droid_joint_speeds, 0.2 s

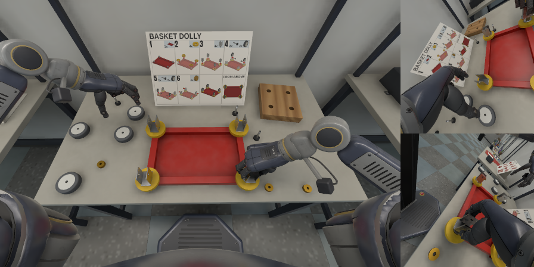R joints 84 69 -100 126 97 -70 -53, 279 -160 93, 0 1 -100, -3 100 1, 28, tips 15 26 124, 23 68 125, 6 68 126, -10 43 56, -22 42 51. L joints 71 78 -73 99 98 -75 -29, 464 254 192, 0 0 -100, -58 82 0, 89, tips 15 5 124, 24 -99 126, 7 -99 126, -10 -40 66, -21 -39 59. Torso joints 550. Base. Head 0 57. Camera 103 0 598, 54 0 -84, 0 -100 0

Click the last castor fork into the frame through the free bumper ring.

[0.00, -0.01, -0.02, -0.01, -0.02, 0.01, -0.01, 0.87, 0.000, 0.000, 0.000, 0.000, 0.000, 0.000, 0.000, 0.000, 0.000, 0.000, 0.000, 0.000, 0.000, 0.000, 0.000, 0.00, 0.00, 0.00, 0.00, 0.00, 0.00, 0.00, 0.07, 0.000, 0.000, 0.000, 0.000, 0.000, 0.000, 0.000, 0.000, 0.000, 0.000, 0.000, 0.000, 0.000, 0.000, 0.000, 0.000, 0.000, 0.000, 0.00, 0.00, 0.00]
